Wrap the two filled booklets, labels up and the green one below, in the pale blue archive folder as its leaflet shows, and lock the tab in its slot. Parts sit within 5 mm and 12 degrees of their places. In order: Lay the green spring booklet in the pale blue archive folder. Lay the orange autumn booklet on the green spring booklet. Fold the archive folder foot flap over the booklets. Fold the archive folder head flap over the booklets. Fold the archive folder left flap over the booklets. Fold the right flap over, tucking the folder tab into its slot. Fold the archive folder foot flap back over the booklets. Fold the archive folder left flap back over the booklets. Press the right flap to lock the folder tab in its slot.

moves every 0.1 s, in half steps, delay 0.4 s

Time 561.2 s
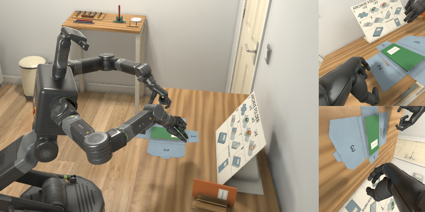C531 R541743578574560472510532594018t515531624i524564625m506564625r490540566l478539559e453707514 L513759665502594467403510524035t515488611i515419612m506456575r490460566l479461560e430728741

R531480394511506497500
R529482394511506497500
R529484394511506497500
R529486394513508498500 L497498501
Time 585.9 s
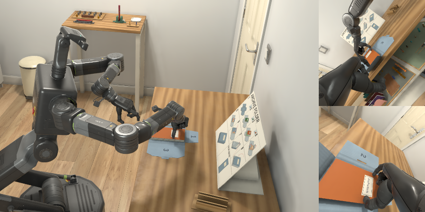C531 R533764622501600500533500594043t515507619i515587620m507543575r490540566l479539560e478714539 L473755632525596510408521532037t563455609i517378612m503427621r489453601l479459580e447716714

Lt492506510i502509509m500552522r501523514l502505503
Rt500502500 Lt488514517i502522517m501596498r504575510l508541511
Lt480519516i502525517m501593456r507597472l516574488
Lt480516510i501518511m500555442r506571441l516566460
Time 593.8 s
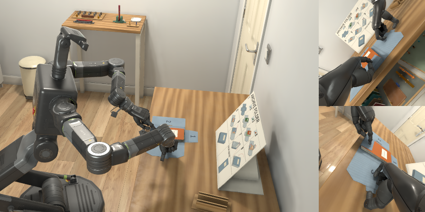C531 R519770581500600499524501597028t516517607i516577607m506543574r490540566l478539560e454719513 L494767630528596509408524531000t533422595i529391622m505460564r490462559l478462555e447723713

R497496508484500503500
R497496508482500504500e522486516
R499496510480500504500 Li500516504
R498498512480500504500t500501500
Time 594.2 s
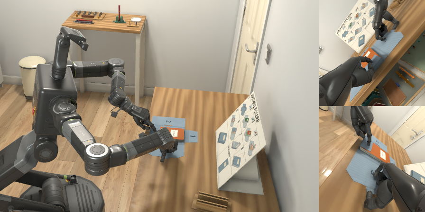C531 R519771582501600504524496597029t516517607i516577607m506543574r490540566l478539560e453719513 L494767630528596509408524531000t533422595i529391621m505460564r490462559l478462555e447723713

R499498515484500503500
R499496516489500503500
R499498521500500500500t500502499
R499500523509500499500i500502501
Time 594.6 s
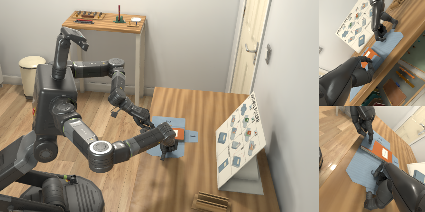C531 R519771583498600493524508597028t516516607i516576607m506543574r490540566l478539560e457717515 L494767630528596509408524531000t533422595i529391621m505460564r490462559l478462555e447724713

R499504521518500496500i500501500
R499504516521500494500 Li500516505
R498502512516500495500
R497502508509500497500i500499500 Li500515505
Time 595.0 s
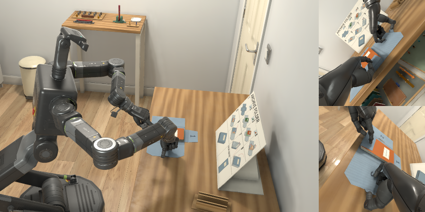C531 R519769586497599487524513596029t516516607i516577607m506543574r490540566l478539560e460717518 L494767630528596509408524531000t533422595i529391621m505460564r490462559l478462555e447724713

R499502504504500499500
R499500502 Li500514504
R499490502502500501500
R499476502504500499500 Li500513503
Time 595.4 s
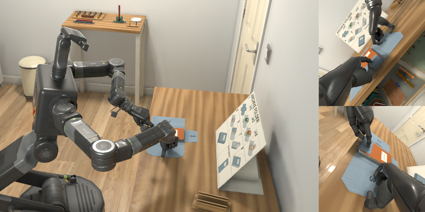C531 R520771589500600498524502597028t516518606i516577607m506543574r490540566l478539560e458718516 L494767630528596509408524531000t533422595i529391622m505460564r490462559l478462555e447724713

R502466501505500497500
R502464501505500497500t500499500
R500476500
hold
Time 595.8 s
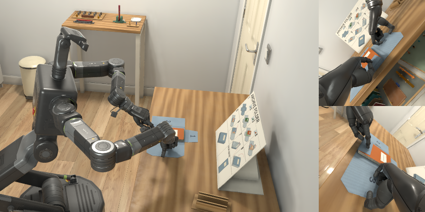C531 R520770589500600500524500597027t516518606i516577607m506543574r490540566l478539560e458718516 L494767630528596509408524531000t533422595i529391622m505460564r490462559l478462555e447724713

R497496501
hold
Li501513503
hold
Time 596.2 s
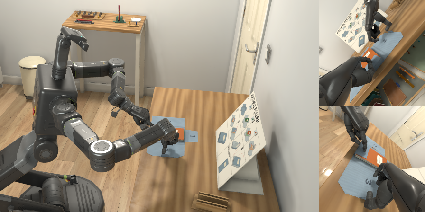C531 R520765589501600503524497597028t516517606i516577607m506543574r490540566l478539560e457718515 L494767630528596509408524531000t533422595i528391622m505460564r490462559l478462555e447724713

R499498502t500499500i500501500 Li501512503
R503494516500502500500t499496503i499504503
R511490535
R521482564497504501500
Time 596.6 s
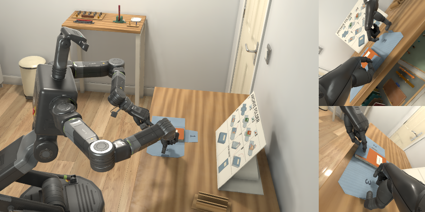C531 R520765589501600503524497597028t516517607i516577607m506543574r490540566l478539560e457718515 L494767630528596509408524531000t533422595i529391621m505460564r490462559l478462555e447724713

R528478587497506501500
R533474604497506501500e565480570
R532476606496506499500
R528476606496508499500
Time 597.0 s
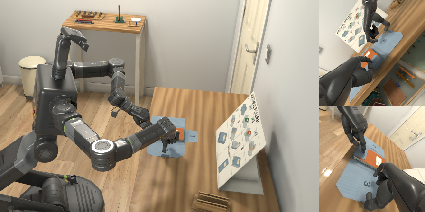C531 R521764592501600503525497597032t515514609i515580610m506543574r490540566l478539560e459717517 L494767630528596509408524531000t533422595i529391621m505460564r490462559l478462555e447724713

R519480607494508500500
R498488607491510503500e546474583
R476498610486510504500e541472585 Li501512504
R458506606484510505500e534470587
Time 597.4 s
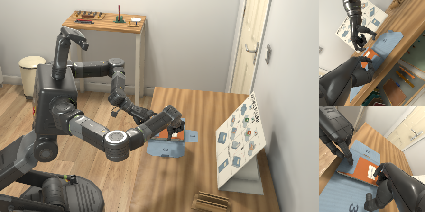C531 R528760610500600501528499596034t515513609i515580610m506543574r490540566l478539560e471714530 L494767630528596509408524531000t533422595i529391621m505460564r490462559l478462555e447723713

R454508607484508505500e532474595
R455508605483510507500e526476599 Li500512504
R455510605483510507500e521476608
R462518590484508505500e515484602
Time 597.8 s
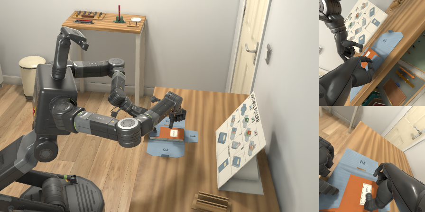C531 R529758631498600495534506594034t515513609i515580610m506543574r490540566l478539560e480709546 L494767630528596509408524531000t533422595i529390621m505460564r490462559l478462555e447723713

R468532570489506503500 L496512501i501511503
R480540542493504502500
R490534518
R497520503
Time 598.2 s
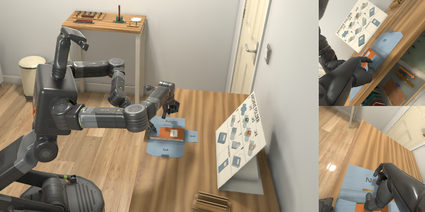C531 R520760651492598483540518590034t515513609i515580610m506543574r490540566l478539560e486704565 L494767630528596509408524531000t533422595i529390622m505460564r490462559l478462555e447723713

hold
Li501512503
hold
hold
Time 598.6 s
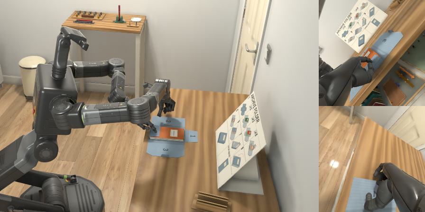C531 R516766661490597478542525587034t515513609i515580610m506543574r490540566l478539560e488705576 L494767630528596509408524531000t533422595i529390621m505460564r490462559l478462555e447723713

R499506496
R499510489
R500510481
R497502476
R497500482 Li500512504
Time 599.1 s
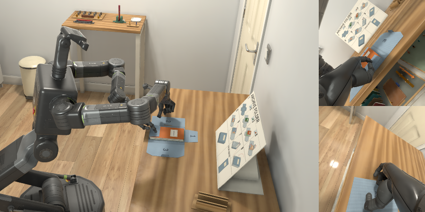C531 R516767661490597478542524588034t515513609i515580610m506543574r490540566l478539560e488706576 L494767630528596509408524531000t533422595i529390621m505460564r490462559l478462555e447723713

R499498491
R499494496
R499488496 Li500513504
R499478496i499497500
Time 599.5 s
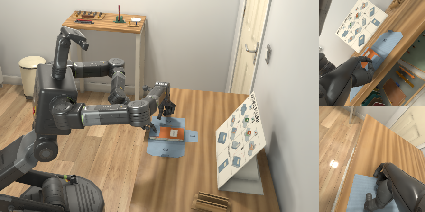C531 R516769658490597478542524588034t515513609i515580610m506543574r490540566l478539560e488707573 L494767630528596509408524531000t533422595i529390621m505460564r490462559l478462555e447723713

R500470494
R499462489i500495500
R499456483
R499454477i500494500e493474483
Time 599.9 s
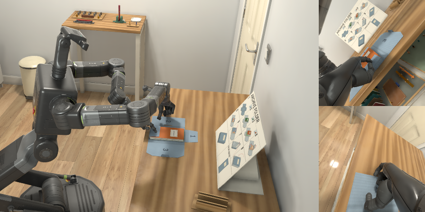C531 R516768657490597478541524588035t515513609i515583611m506543574r490540566l478539560e487706572 L494767630528596509408524531000t533422595i529390621m505460564r490462559l478462555e447723713

R498458474i500493499
R499474478
R498490487i500493499 Li500514504
Ri500493499
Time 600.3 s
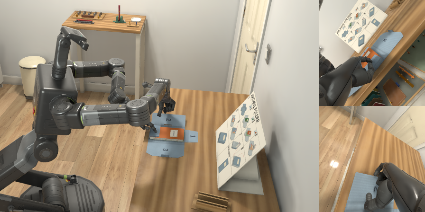C531 R516760656490597478541524588035t515513609i515583611m506543574r490540566l478539560e486702570 L494767630528596509408524532000t533422595i529390621m505460564r490462559l478462555e447723713

hold
hold
Ri500494500
hold
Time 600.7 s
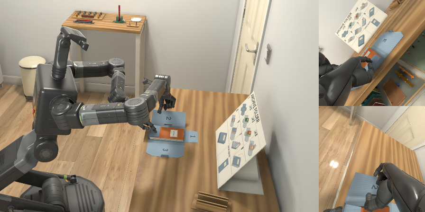C531 R516755653490597479542523588034t515513609i515581610m506543574r490540566l478539560e486700568 L494767630528596509408524532000t533422595i529390621m505460564r490462559l478462555e447723713

hold
R499516516
R501534536497502501500i500495500 Li499514504
R501560540i500499500
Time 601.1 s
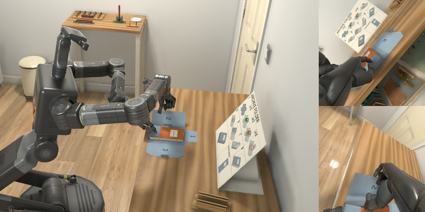C531 R516755653490597479542524588033t515513610i515580610m506543574r490540566l478539560e486700568 L494767630528596508408524532000t533422595i529390621m505460564r490462559l478462555e447723713

R501568528i499504500 Li500514504
R499550497i499505500
R496514475
R497470465e493482464
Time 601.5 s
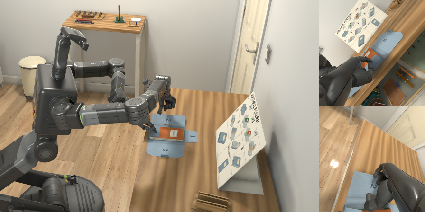C531 R516759657490597478542525587031t515513610i516575610m506543574r490540566l478539560e487703573 L494767630528596509408524531000t533422595i528390621m505460564r490462559l478462555e447723713

R497442465e490472465
R496432463e487466462
R495440452
R496448444
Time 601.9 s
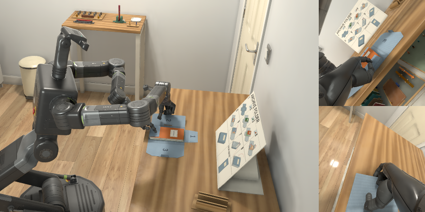C531 R516767656489597478542525587034t515513610i515580610m506543574r490540566l478539560e487705571 L494767630528596508408524532000t533422595i529390621m505460564r490462559l478462555e447723713

R496454437
R495462433i500497500
R496470429m500501501
R495482427i500496500
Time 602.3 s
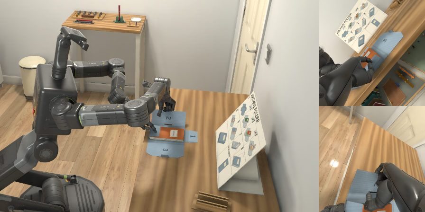C531 R515756648490597478542524587035t515513610i515582611m506543574r490540566l478539560e484700562 L494767630528596509408524532000t533422595i529390621m505460564r490462559l478462555e447723713

R498488430i500497499
R512488451500506500500e484498465
R535480476500514500500
R563474487500522500500
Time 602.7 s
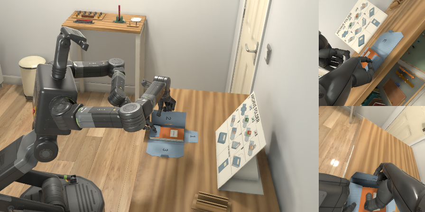C531 R515749634490597478542524587034t515513609i515581611m506544574r490540566l478539560e480699550 L494767630528596509408524532000t533422595i529390621m505460564r490462559l478462555e447723713

R581474485498530499500i500501500
R583484479498534499500 Li500513504
R577496477500536500500i500502501
R569512477500536500500e508500520
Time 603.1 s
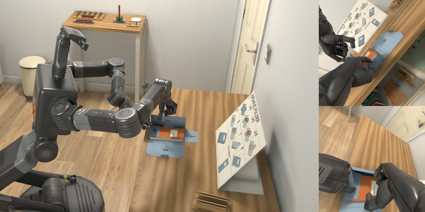C531 R517747626489597479546524586033t515513610i515578610m506544575r490540566l478539560e478699546 L494767630528596509408524531000t533422595i528391622m505460564r490462559l478462555e447723713

R564520477501538498500i500501500
R562524478499538497500 Li501513503
R561524476499538497500 Li501513503
R559526475501536498500
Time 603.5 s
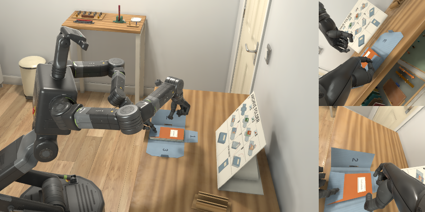C531 R532744622484597481563525574033t515513610i515579610m506544575r490540566l478539560e480699550 L494767630528596509408524532000t533422595i529390622m505460564r490462559l478462555e447723713

R556528477501536498500
R549536480501536498500
R540546482498536499500
R521558486498534499500e506516513 Li500512504
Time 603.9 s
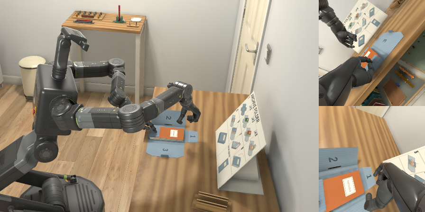C531 R545748617480597486580525555034t515513610i515580610m506544575r490540566l478539560e482699554 L494767630528596509408524531000t533422595i529391621m505460564r490462559l478462555e447724713

R508562490501530498500
R497550497501522498500
R496534499500514500500
R496516501
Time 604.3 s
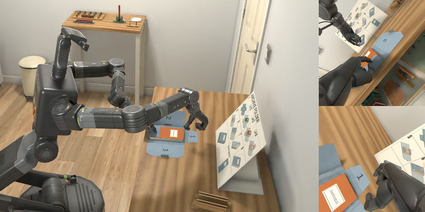C531 R555756613477597491591524535034t515513610i515580610m506544575r490540566l478539560e484703558 L494767630528596509408524531000t533422595i529390621m505460564r490462559l478462555e447724713

hold
hold
hold
R496504501
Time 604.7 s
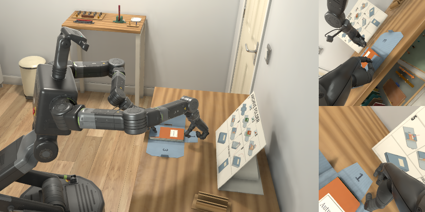C531 R556767612476597495595524519034t515513610i515580610m506544575r490540566l478539560e485706558 L494767630528596509408524531000t533422595i529390621m505460564r490462559l478462555e447724713

R491510501
R482510503
R476504503
R480498502
R491496501 Li500512503
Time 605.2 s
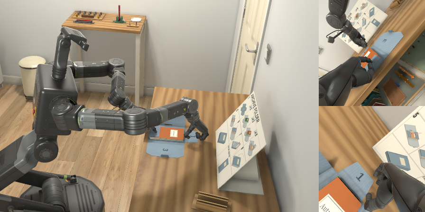C531 R556767612476597495595524519034t515513610i515580610m506544575r490540566l478539560e485706558 L494767630528596509408524531000t533422595i529390621m505460564r490462559l478462555e447724713

R496492501i500497501
R496486501
R494478500i500496500
R491474501i500495500
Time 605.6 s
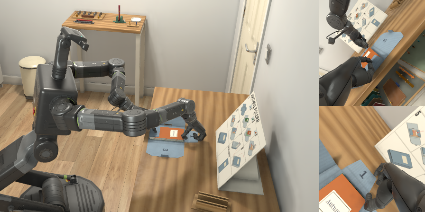C531 R553768612477597495595524519035t515513610i515583610m506544575r490540566l478539560e484706555 L494767630528596509408524531000t533422595i529390621m505460564r490462559l478462555e447724713

R487472502i501494499
R485474501i501493499
R482476503e494486494
R480480502i501491499e495482496 Li501512504
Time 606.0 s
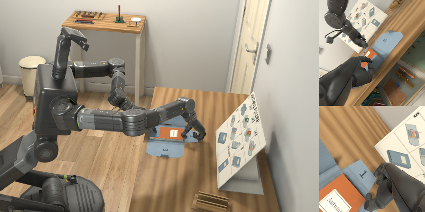C531 R552767612476597495595524519036t515513609i515584611m506544575r490540566l478539560e484705555 L494767630528596508408524532000t533422595i529390621m505460564r490462559l478462555e447724713

R484488503i501491499e495490496
R489496503i501491499
Ri501492499
Li500511503
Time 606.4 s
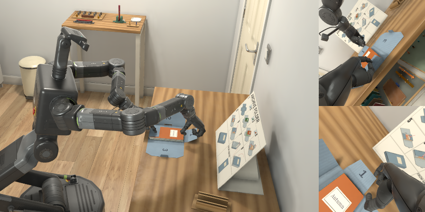C531 R550761612477597495595524518036t515513609i515584611m506544575r490540566l478539560e482702553 L494767630528596508408524532000t533422595i529391621m505460564r490462559l478462555e447723713

hold
Ri500498500
R497502501i500499500
R511508499
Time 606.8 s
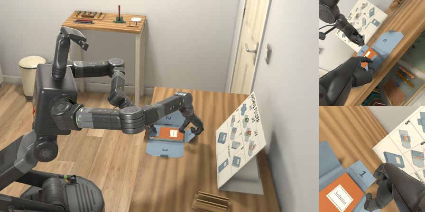C531 R549760612477597495595524519033t515513610i516578610m506544575r490540566l478539560e482701553 L494767630528596509408524531000t533422595i529391622m505460564r490462559l478462555e447723713

R526514498i500500501
R530530497
R522544499500502500500i499502501
R497540501503504499500i499503500
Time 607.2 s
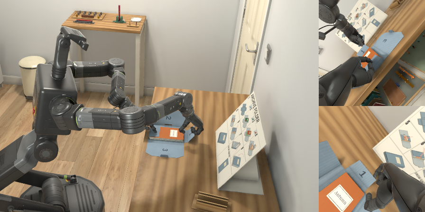C531 R549760612477597495595524519032t515513610i516577610m506544575r490540566l478539560e482702554 L494767630528596508408524532000t533422595i529391621m505460564r490462559l478462555e447723713

R474520502506506500500
R468496500513510500500i500502500
R478484497515514501500 Li500510503
R486478497516516501500
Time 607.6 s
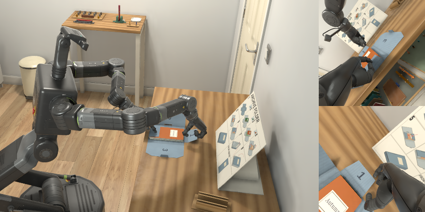C531 R554765612476597495595525518032t515513610i516577611m506544575r490540566l478539560e484705556 L494767630528596508408524532000t533422595i529390621m505460564r490462559l478462555e447723713

R488478498518514504500
R484480497518514504500
R480484497518514502500e487496470
R477486499516516501500
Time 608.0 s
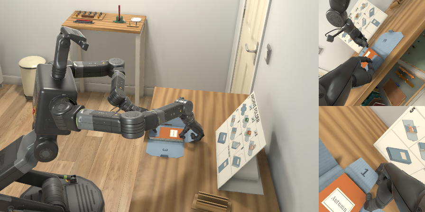C531 R550767612476597505596523513034t515513610i515581611m506544575r490540566l478539560e482706550 L493767630528596509408524532000t533422595i529390621m505460564r490462559l478462555e447723713

R475490498516516501500i500499499
R473498499518516502500i500498499
R471512499519516500500
R473524499515512501500
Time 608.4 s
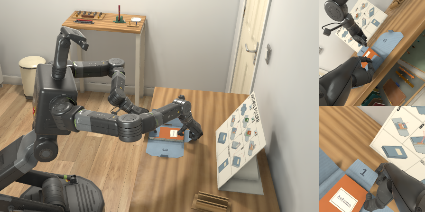C531 R547764612475595517597524507034t515513610i515581611m506544575r490540566l478539560e480706545 L493767630528596509408524532000t533422595i529390621m505460564r490462559l478462555e447723713

R479528499 Li501510503
R480520502i500498500
R480510502
R478502503i500496501
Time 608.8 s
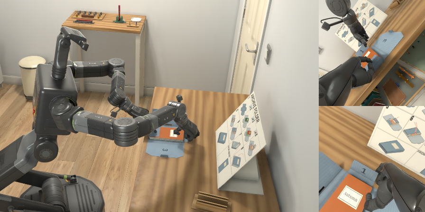C531 R543763612478592531597524499034t515513609i515581610m506544575r490540566l478539560e476706538 L493767630528596509408524532000t533422595i529390621m505460564r490462559l478462555e447723713

R476496503
R476496503i500492500
R480496504i501489499
R484498503i501488499
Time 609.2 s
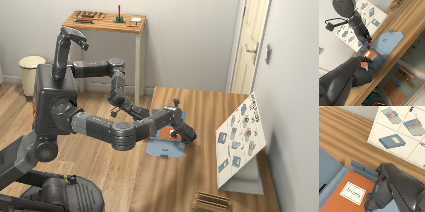C531 R539767612479591535597523498036t515513609i515585610m506544575r490540566l478539560e474708535 L494767630528596508408524532000t533422595i529390621m505460564r490462559l478462555e447723713

Ri502487498
Ri502485498 Li501508503
Ri502484497
Ri502483497 Li501507502
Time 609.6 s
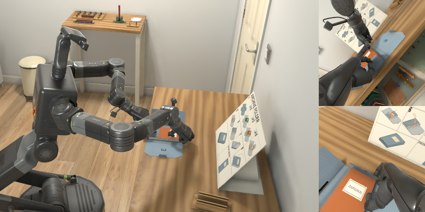C531 R537766612479591535597523497037t515513609i514587611m506544575r490540566l478539560e473708534 L493767630528596508408524532000t533422595i529392622m505460564r490462559l478462555e447723713

Ri502484497 Li501506502
R495504503i501492499
Ri500495500 Li500506502
Ri500497501
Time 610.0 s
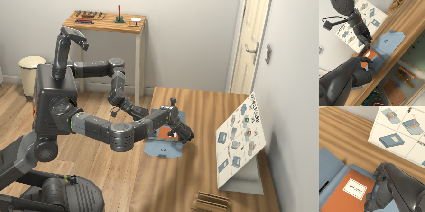C531 R536766612479591535597523497036t515513609i515585611m506544575r490540566l478539560e473708534 L493767630528596508408524532000t533422595i529392622m505460564r490462559l478462555e447723713

Ri500498501 Li500506502
Ri499499502 Li500505502
Ri499501502
Ri499502502 Li501505501
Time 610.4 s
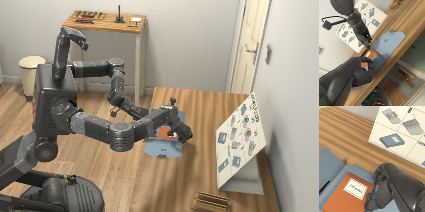C531 R536766612479591535597523498031t515513610i516574608m506544575r490540566l478539560e473708534 L493767630528596508408524532000t533422595i529391622m505460564r490462559l478462555e447723713

Ri499503502 Li501505501
Ri499503502
Ri499504502
R495504503i498505503
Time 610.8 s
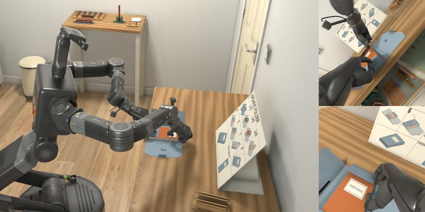C531 R536765612479591535597523498031t515513610i516575609m506544575r490540566l478539560e473708534 L493767630528596508408524532000t533422595i528391622m505460564r490462559l478462555e447723713

R491500501499500502500
R485494499499502502500i499504502
R484492499i499503501
R485494499
